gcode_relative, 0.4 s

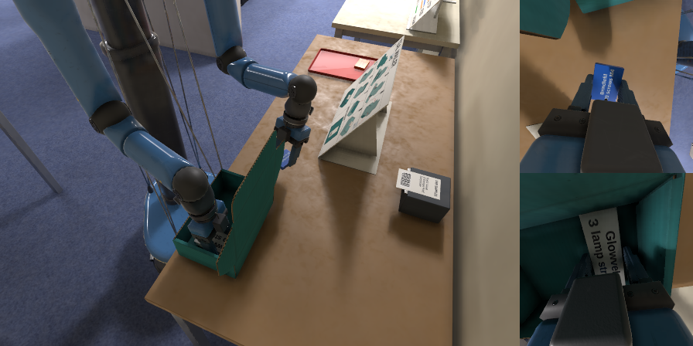R 530 -156 819, 19 8 -98, 40 -91 0, 61. L 459 155 871, 1 -21 -98, -100 -3 0, 47. Base. Camera 894 -340 1547, -49 44 -75, 67 74 0

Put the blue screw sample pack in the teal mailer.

T1 G91 G1 X0.9 Y0.8 Z-0.5
T2 G91 G1 X0.0 Y0.0 Z0.0 A0.0 B0.0 C0.0 S36.9
